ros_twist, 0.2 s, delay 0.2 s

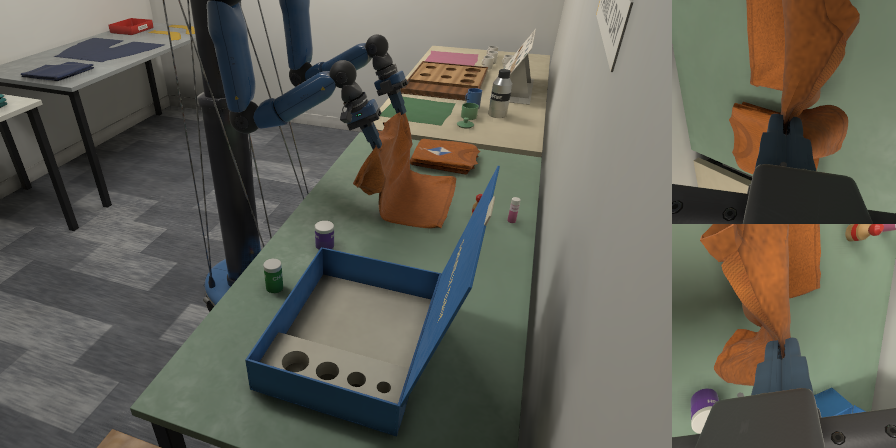R 476 -127 255, 44 6 -89, 89 11 45, 4. L 476 161 254, 44 -7 -90, -89 13 -44, 4. Base. Camera 855 -1454 881, -30 78 -55, 94 35 -1

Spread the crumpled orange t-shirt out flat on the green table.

right_twist: {linear: {x: 0.113, y: 0.000, z: 0.122}, angular: {x: 0.09, y: -0.21, z: 0.01}}
right_gripper: {position: 0.000}
left_twist: {linear: {x: 0.109, y: 0.003, z: 0.122}, angular: {x: -0.05, y: -0.17, z: 0.04}}
left_gripper: {position: 0.000}
cmd_vel: {linear: {x: 0.000, y: 0.000}, angular: {z: 0.00}}
